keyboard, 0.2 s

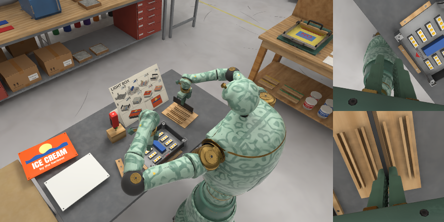R 183 1197 1200, -1 100 0, 65 1 76, 4. L -33 993 678, 0 100 -1, 10 1 100, 15. Base. Camera 1305, 4 73 68, 100 -5 0

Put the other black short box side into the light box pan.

R> d1 r39 x4
